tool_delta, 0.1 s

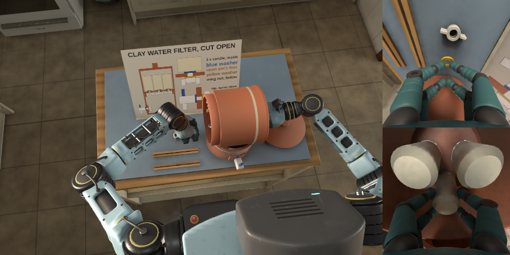R 171 910 330, -96 24 -15, -13 10 99, 35, tips 18 -25 130, 19 26 131, -19 24 130, -19 -23 130. L 0 1062 336, 31 95 3, -11 0 99, 6, tips 19 13 131, 19 -9 131, -19 -6 130, -19 6 130. Base. Camera 1941, 0 95 32, 100 0 0

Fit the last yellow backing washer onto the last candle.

R500500501500500500485t499523491i503464482m503466484r503534483 L499500498500500500494t500494498i500509496m500507497r500493497 B500500500
